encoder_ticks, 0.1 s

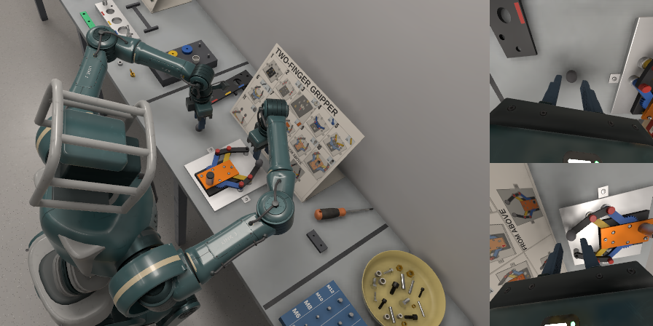R joints 100 4 -95 63 -79 91 -32, 530 11 906, 0 0 -100, -100 0 0, 34. L joints 100 54 -102 106 -86 84 -144, 450 249 847, 0 0 -100, -26 -97 0, 37. Torso joints 278. Base. Camera -41 -488 1995, 39 38 -84, 82 -55 13
3190,2099,962,2765,1154,3079,1684,34,3185,2663,884,3250,1075,3006,407,37,278,0,0,2048

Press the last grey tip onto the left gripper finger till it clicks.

3190,2099,962,2765,1154,3079,1684,34,3167,2662,877,3250,1059,2989,409,37,278,0,0,2048
